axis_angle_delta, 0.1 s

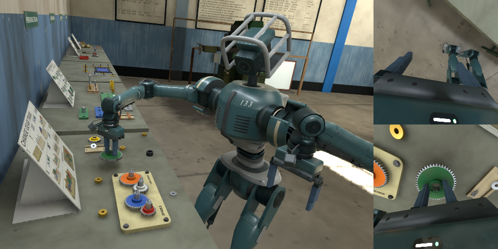R 482 -328 69, -1 0 -100, 37 -93 0, 33. L 273 373 209, -1 0 -100, 0 -100 0, 110. Base. Camera 908 662 607, -61 -72 -34, -78 61 10

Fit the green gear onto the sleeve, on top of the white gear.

right position: 0.0 2.3 1.3; rotation: 0.00 0.00 1.00 16.5; gripper: 2.1
left position: -0.1 0.0 -0.1; rotation: -0.93 -0.09 -0.35 0.1
base: 0.0 0.0 0.0
